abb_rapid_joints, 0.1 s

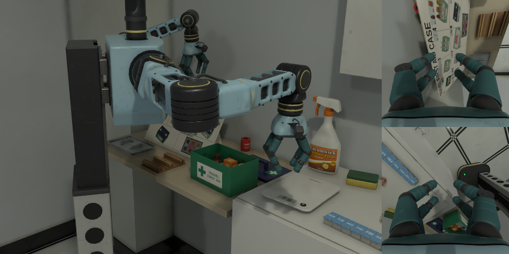R joints 73 89 -70 122 -89 93 42, 375 -370 252, 0 0 -100, -99 17 0, 29, tips 19 -23 131, 19 23 131, -19 23 131, -19 -23 131. L joints 119 102 -94 128 -87 108 -132, 333 421 343, 12 7 -99, -91 -38 -14, 37, tips 18 27 131, 19 -27 131, -19 -26 131, -19 27 131. Torso joints 771. Base. Camera -83 -1276 669, 22 93 -31, 97 -23 0
T_ROB_R: MoveAbsJ [73.2,89.0,-70.4,121.8,-88.9,92.6,42.4], vmax, fine, tool0;
T_ROB_R: g_MoveTo 29.0;
T_ROB_R: Set_thumb [18.6,-22.6,130.9];
T_ROB_R: Set_index [18.6,22.6,130.7];
T_ROB_R: Set_middle [-18.6,22.8,131.1];
T_ROB_R: Set_ring [-18.6,-22.6,130.8];
T_ROB_L: MoveAbsJ [118.6,102.3,-94.5,127.8,-87.3,107.7,-132.2], vmax, fine, tool0;
T_ROB_L: g_MoveTo 37.2;
T_ROB_L: Set_thumb [18.4,26.7,131.4];
T_ROB_L: Set_index [18.6,-26.7,131.0];
T_ROB_L: Set_middle [-18.6,-26.2,131.3];
T_ROB_L: Set_ring [-18.6,26.7,131.1];
Set_torso [770.7];
Set_base [0.0,0.0,0.0];

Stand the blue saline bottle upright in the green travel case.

T_ROB_R: MoveAbsJ [73.2,88.9,-70.4,121.8,-89.0,92.7,42.5], vmax, fine, tool0;
T_ROB_R: g_MoveTo 29.3;
T_ROB_R: Set_index [18.6,22.5,130.6];
T_ROB_R: Set_middle [-18.6,22.9,131.1];
T_ROB_R: Set_ring [-18.6,-23.0,130.7];
T_ROB_L: MoveAbsJ [117.1,106.3,-95.5,114.3,-92.5,104.7,-132.7], vmax, fine, tool0;
T_ROB_L: g_MoveTo 37.3;
T_ROB_L: Set_thumb [18.4,26.5,131.5];
T_ROB_L: Set_index [18.6,-27.0,131.1];
T_ROB_L: Set_middle [-18.6,-26.5,131.3];
T_ROB_L: Set_ring [-18.6,27.0,131.2];
Set_base [-0.2,0.1,0.0];
